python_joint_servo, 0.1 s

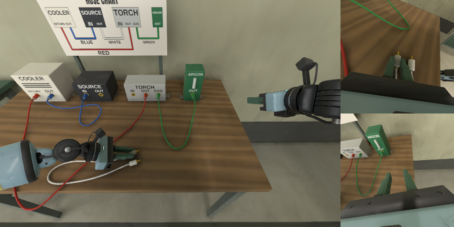R joints -17 118 29 131 -133 39 77, 515 -291 1079, 76 16 -63, 20 -98 0, 32. L joints 75 64 -88 112 -64 21 -61, 432 161 868, 25 -80 -54, -95 -30 0, 16. Torso joints 462. Base. Head 0 46. Camera 159 0 1381, 69 0 -72, 0 -100 0
right.servo_j([-0.294, 2.062, 0.505, 2.281, -2.330, 0.688, 1.348])
right.gripper.move(0.032)
left.servo_j([1.305, 1.109, -1.540, 1.950, -1.125, 0.373, -1.060])
left.gripper.move(0.016)
torso.move(0.462)
base.move(0.000, 0.000, 0.000)
head.move(-0.001, 0.803)

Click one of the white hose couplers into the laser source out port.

right.servo_j([-0.293, 2.061, 0.505, 2.281, -2.330, 0.688, 1.348])
left.servo_j([1.331, 1.122, -1.546, 1.972, -1.141, 0.379, -1.024])
left.gripper.move(0.000)
